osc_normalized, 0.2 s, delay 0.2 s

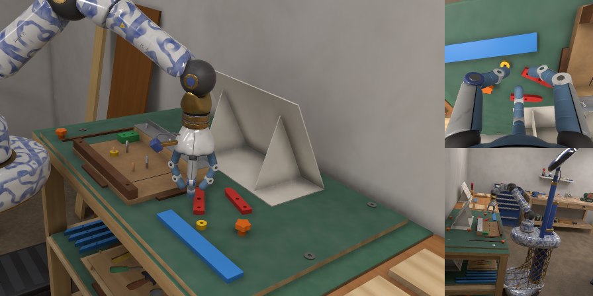R 406 -414 104, 0 0 -100, 62 79 0, 36, tips 0 -26 147, 23 13 147, -23 13 146. Base. Camera -131 -1149 593, 59 70 -39, 78 -62 8

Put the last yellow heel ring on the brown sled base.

[0.000, -0.038, -0.001, 0.001, 0.000, 0.011, 0.48, 0.000, 0.000, 0.000, 0.000, 0.000, 0.000, 0.000, 0.000, 0.000, 0.000, 0.000, 0.000]
